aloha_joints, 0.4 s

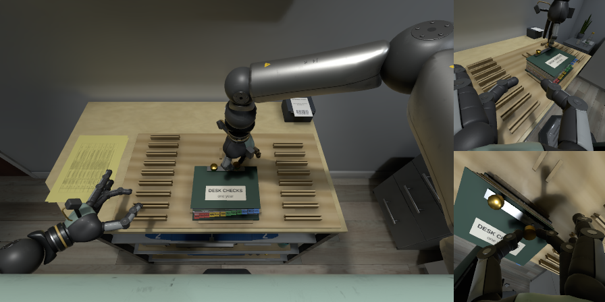R joints 95 13 -112 97 -68 2 -138, 490 -29 130, 1 0 -100, 66 -76 0, 19, tips 0 -19 144, 23 78 145, 0 18 146, -23 79 145. L joints 11 95 -87 129 37 19 136, 348 263 172, 66 -69 -30, -72 -69 0, 38, tips 0 29 144, 23 -101 130, 0 -27 147, -23 -102 129. Torso joints 828. Base. Head 0 55. Camera 126 3 724, 57 0 -82, 0 -100 0
[0.199, 1.663, -1.520, 2.245, 0.648, 0.333, 2.371, 0.30, 0.000, 0.029, 0.144, 0.023, -0.101, 0.130, 0.000, -0.027, 0.147, -0.023, -0.102, 0.129, 1.662, 0.230, -1.959, 1.686, -1.191, 0.038, -2.408, 0.15, 0.000, -0.019, 0.144, 0.023, 0.078, 0.145, 0.000, 0.018, 0.146, -0.023, 0.079, 0.145, 0.828, 0.000, 0.000, 0.000, 0.001, 0.959]

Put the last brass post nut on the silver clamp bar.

[0.198, 1.663, -1.521, 2.244, 0.649, 0.334, 2.371, 0.30, 0.000, 0.029, 0.144, 0.023, -0.103, 0.129, 0.000, -0.027, 0.147, -0.023, -0.102, 0.130, 1.655, 0.230, -1.961, 1.682, -1.185, 0.036, -2.412, 0.04, 0.000, -0.009, 0.141, 0.023, 0.078, 0.145, 0.000, 0.000, 0.139, -0.023, 0.079, 0.145, 0.829, 0.000, 0.000, 0.000, 0.001, 0.959]
